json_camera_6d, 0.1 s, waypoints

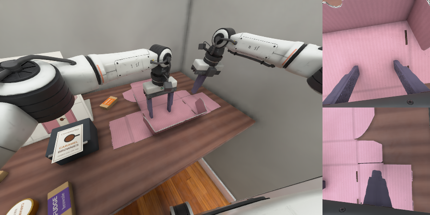R 181 -92 590, -18 62 76, 95 -8 29, 0. L -5 22 526, 0 73 69, -90 29 -32, 85. Base. Head -13 43. Camera 388, 0 -73 -68
{"right": {"position": [0.181, -0.092, 0.590], "rotation": [-0.236, -0.779, 0.581, 0.955, -0.075, 0.288], "gripper": 0.000}, "left": {"position": [-0.005, 0.022, 0.526], "rotation": [0.432, 0.619, -0.656, -0.902, 0.294, -0.317], "gripper": 0.085}, "base": [0.000, 0.000, 0.000], "head": [-0.226, 0.751]}

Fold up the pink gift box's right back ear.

{"right": {"position": [0.190, -0.125, 0.647], "rotation": [-0.194, -0.800, 0.568, 0.977, -0.102, 0.189], "gripper": 0.000}, "left": {"position": [-0.005, 0.040, 0.543], "rotation": [0.431, 0.615, -0.660, -0.902, 0.293, -0.317], "gripper": 0.085}, "base": [0.000, 0.000, -0.001], "head": [-0.222, 0.752]}
